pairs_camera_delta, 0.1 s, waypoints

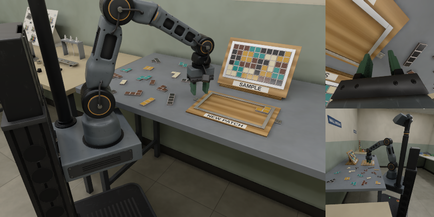R 150 -76 1018, 2 87 50, -97 13 -19, 41. Base. Camera 500, -1 -87 -50

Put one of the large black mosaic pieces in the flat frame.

position x=-54 y=-11 z=+20 rotation rx=+0.3 ry=+9.7 rz=+6.3 | base forward=+0 left=+0 turn_left=+0.0
